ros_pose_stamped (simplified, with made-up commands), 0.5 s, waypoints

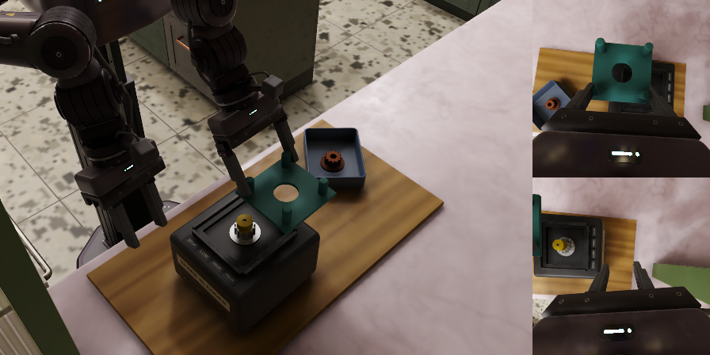R 523 -247 240, 40 -2 -92, 16 -98 9, 44. L 551 -30 227, 52 2 -86, 2 -100 0, 95. Base. Camera 1005 -466 904, -49 46 -74, 68 73 1
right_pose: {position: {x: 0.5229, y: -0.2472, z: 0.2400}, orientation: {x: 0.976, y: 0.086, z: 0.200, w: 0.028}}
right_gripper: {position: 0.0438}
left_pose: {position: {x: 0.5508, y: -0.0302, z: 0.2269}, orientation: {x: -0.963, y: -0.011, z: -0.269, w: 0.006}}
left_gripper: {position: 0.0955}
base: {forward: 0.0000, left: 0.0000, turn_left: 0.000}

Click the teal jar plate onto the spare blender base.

right_pose: {position: {x: 0.5088, y: -0.2927, z: 0.2387}, orientation: {x: 0.969, y: 0.052, z: 0.240, w: 0.034}}
left_pose: {position: {x: 0.5252, y: -0.0959, z: 0.2040}, orientation: {x: -0.962, y: -0.007, z: -0.273, w: 0.004}}
left_gripper: {position: 0.0857}
